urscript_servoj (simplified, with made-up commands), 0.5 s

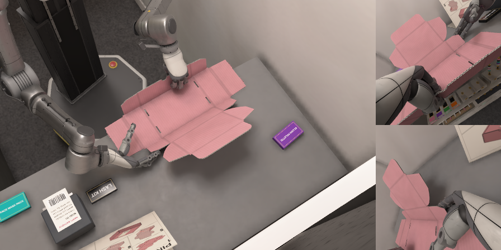R joints 7 12 3 97 63 -75 50, 570 -158 924, -13 97 -21, 82 -2 -57, 104, tips 9 -10 133, 25 113 135, 7 112 135, -11 114 131. L joints 14 29 -58 118 1 -77 52, 471 83 886, -6 1 -100, -96 27 6, 0, tips 17 -42 133, 23 -57 135, 7 -57 134, -12 -55 131. Torso joints 894. Base. Camera 951 -451 2170, -23 32 -92, 74 68 5
right: servoj([0.1303, 0.2025, 0.0507, 1.6936, 1.1048, -1.3064, 0.8753])
right: rq_move(0)
right: set_thumb([0.009, -0.010, 0.133])
right: set_index([0.025, 0.113, 0.135])
right: set_middle([0.007, 0.112, 0.135])
right: set_ring([-0.011, 0.114, 0.131])
left: servoj([0.2446, 0.5080, -1.0062, 2.0518, 0.0134, -1.3371, 0.9127])
left: rq_move(255)
left: set_thumb([0.017, -0.042, 0.133])
left: set_index([0.023, -0.057, 0.135])
left: set_middle([0.007, -0.057, 0.134])
left: set_ring([-0.012, -0.055, 0.131])
set_torso([0.894])
set_base([0.000, 0.000, 0.0000])

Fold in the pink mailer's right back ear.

right: servoj([0.0916, 0.2073, 0.0271, 1.7397, 1.0789, -1.2645, 0.9152])
right: set_middle([0.007, 0.113, 0.135])
right: set_ring([-0.011, 0.113, 0.131])
left: servoj([0.2522, 0.5069, -1.0034, 2.0550, 0.0318, -1.3546, 0.9090])
left: rq_move(254)
left: set_thumb([0.020, -0.074, 0.117])
left: set_index([0.021, -0.039, 0.126])
left: set_middle([0.006, -0.048, 0.129])
left: set_ring([-0.011, -0.051, 0.129])
set_torso([0.893])
set_base([0.000, 0.000, 0.0001])
